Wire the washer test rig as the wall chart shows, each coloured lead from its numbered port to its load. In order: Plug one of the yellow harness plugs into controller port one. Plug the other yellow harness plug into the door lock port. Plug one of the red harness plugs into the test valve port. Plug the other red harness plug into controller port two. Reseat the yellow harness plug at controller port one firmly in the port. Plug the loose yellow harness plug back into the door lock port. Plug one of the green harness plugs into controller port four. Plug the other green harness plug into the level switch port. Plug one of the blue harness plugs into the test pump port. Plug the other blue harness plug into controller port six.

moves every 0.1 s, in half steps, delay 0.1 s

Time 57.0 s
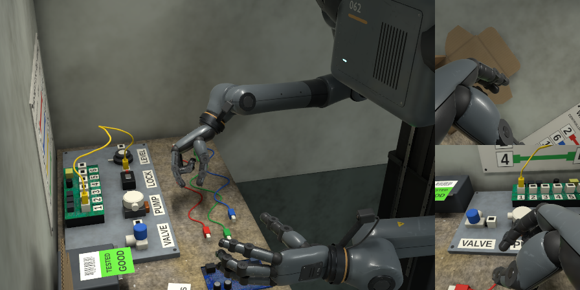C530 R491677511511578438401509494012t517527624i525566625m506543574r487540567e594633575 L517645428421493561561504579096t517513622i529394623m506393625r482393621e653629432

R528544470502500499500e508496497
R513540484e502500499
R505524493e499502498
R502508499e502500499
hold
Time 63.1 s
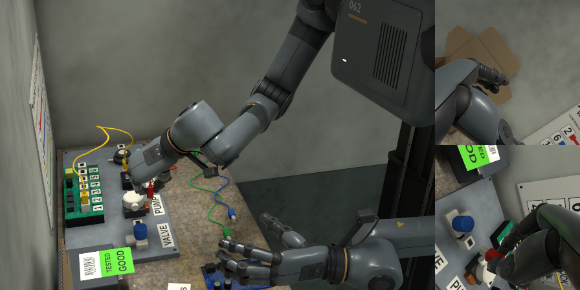C530 R464664492485578561410515460001t528533624i524557625m506543567r487540559e533636550 L517645428421493561561504579096t517513622i529394623m506393625r482393621e653629432

R474532493532488505500
R482546494531488506500
R489548496526488507500
R495544497519490505500
R499526498511494501500
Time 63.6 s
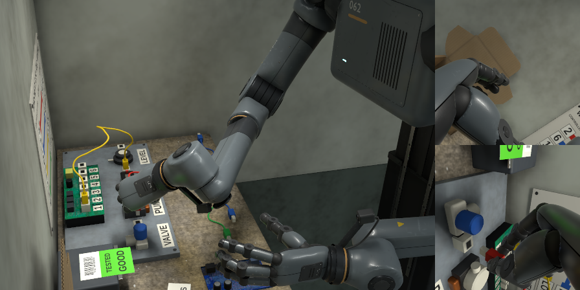C530 R459675491474557578413521456001t528533624i524557625m506543567r487540559e528634545 L517645428421493561561504579096t517513622i529394623m506393625r482393621e653629432

R500508500503498500500
hold
hold
hold
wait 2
R500508500505498496500
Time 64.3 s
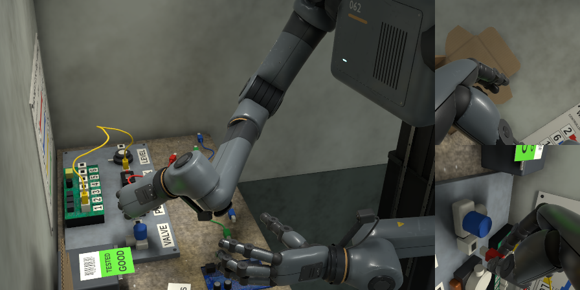C530 R459676491474556578413522455001t528533624i524557625m506543567r487540559e528634545 L517645428421493561561504579096t517513622i529394623m506393625r482393621e653629432

R500514500509496493500
R500512497508496494500
R500510497
R500510500
R500510500
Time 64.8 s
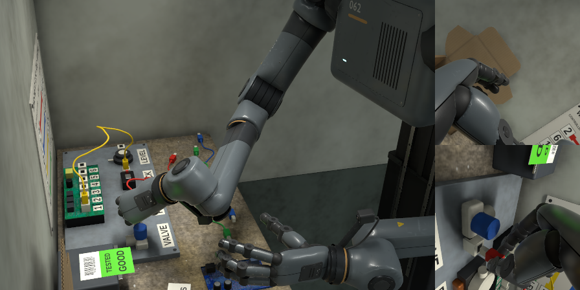C530 R459679491474553580415527455001t528533624i524557625m506543567r487540559e528634543 L517645428421493561561504579096t517513622i529394623m506393625r482393621e653629432

R500510500
R500510500
R501510502
R501510502
R500510503
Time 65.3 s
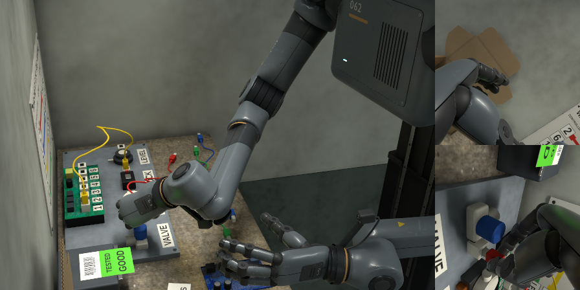C530 R459680490474553580415527454001t528533624i524557625m506543567r487540559e528634543 L517645428421492561561504579096t517513622i529394623m506393625r482393621e653629432

hold
hold
hold
R501510504
R501516507
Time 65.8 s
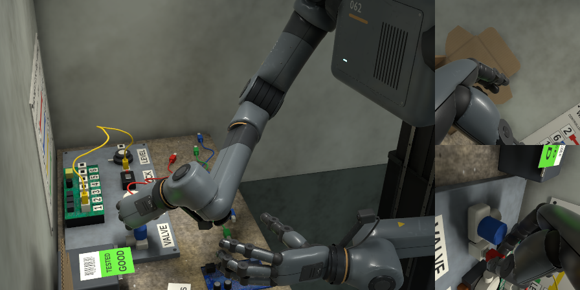C530 R459681490473553580415527454001t528533624i524556625m506543567r487540559e528634542 L517645428421492561561504579096t517513622i529394623m506393625r482393621e653629432

R501518507
R500522510
R500526513
R501526514
R503522513
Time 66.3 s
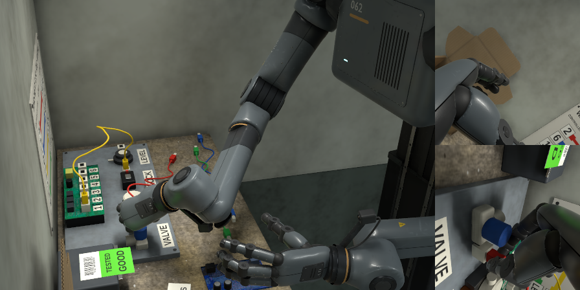C530 R459683491473553580415526454001t528532624i524556625m506543567r487540559e529634543 L517645428421492561561504579096t517513622i529394623m506393625r482393621e653629432

R503524513
hold
hold
R502510506
R501500502
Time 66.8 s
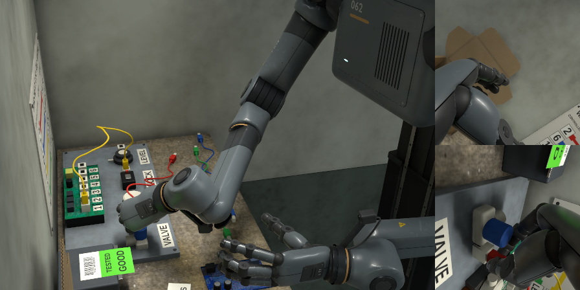C530 R459683491473553580415526454001t529532624i524556625m506543567r487540559e529634542 L517645428421492561561504579096t517513622i529394623m506393625r482393621e653629432

R503496500
R503494500
hold
hold
Rt500523491i498478489
